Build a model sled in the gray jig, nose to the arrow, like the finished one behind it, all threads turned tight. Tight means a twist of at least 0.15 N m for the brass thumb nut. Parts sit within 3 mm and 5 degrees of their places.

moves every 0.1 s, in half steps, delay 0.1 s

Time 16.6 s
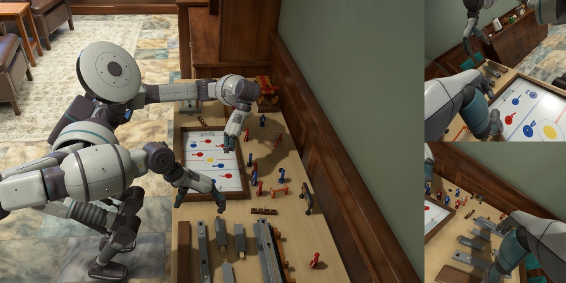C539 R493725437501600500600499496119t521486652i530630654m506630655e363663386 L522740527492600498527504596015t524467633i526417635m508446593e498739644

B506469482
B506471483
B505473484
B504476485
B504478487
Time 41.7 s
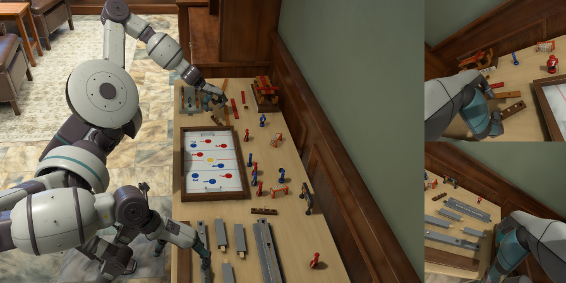C539 R482725392501600500599499484119t521486652i530630654m506630655e347663357 L509769642506600494412503453020t524470633i525414636m508446593e392650657

L500510498
hold
hold
L505512491t500499500i500502500
L511524482t500498500i500502499
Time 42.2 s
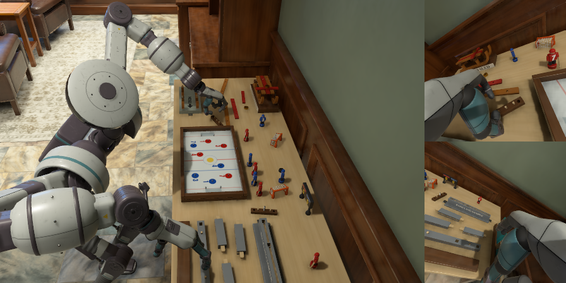C539 R482725391501600500599499484119t521486652i530630654m506630655e347663356 L509772642506600495412503453020t524470633i525414636m508446593e393652659

L511532480t501496499i501504498m500500497
L508532485t501500500i500501500m500499500
L505532491t500500501m500500501
L501526496t500501501i500499501m500500502
L500516498i500499500
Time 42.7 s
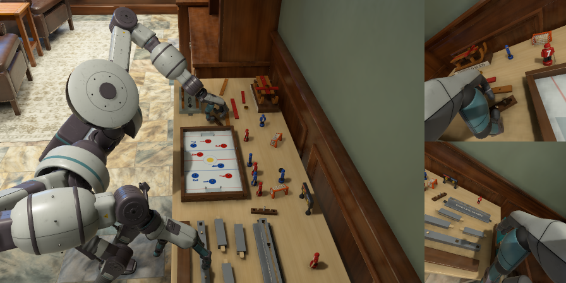C539 R482725391501600500599499484119t521486652i530630654m506630655e347663357 L512779638506600494412503453017t525468633i525416635m508445592e397660664

hold
hold
hold
L500502500
L500504502
L500506502
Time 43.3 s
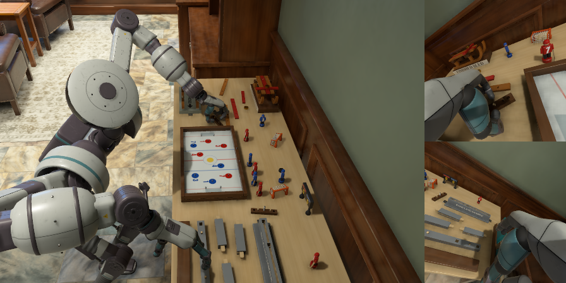C539 R482725391501600500599499484119t521486652i530630654m506630655e347663357 L512781637506600494412503453017t524468634i526415635m508446593e398662665

L500506500
L500506500
L500504500
L500504500
L500506500
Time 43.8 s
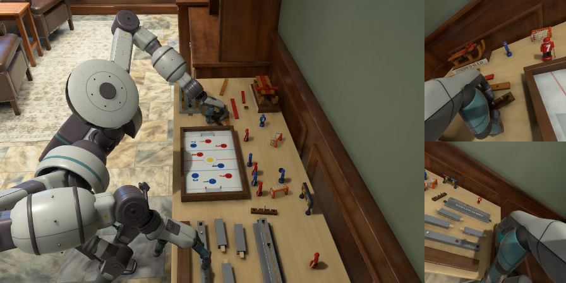C539 R482725391501600500599499484119t521486652i530630654m506630655e347663357 L512783638506600494412503453017t524468634i526415635m508446593e398663666

L500506500
L500500500
hold
hold
hold
hold
